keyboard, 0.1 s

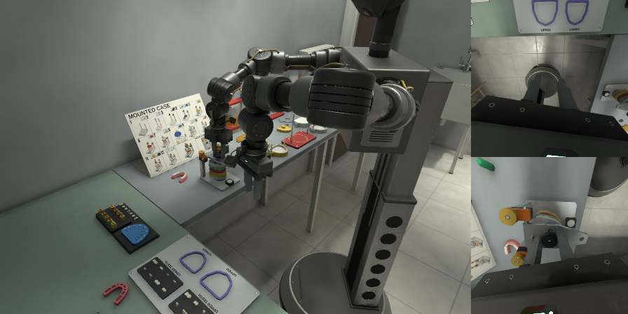R -70 626 1110, 0 100 0, 87 0 -49, 29. L 48 505 686, 0 100 0, -52 0 86, 32. Base. Camera 755, 0 50 87, 100 0 0

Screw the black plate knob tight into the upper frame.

R> x29
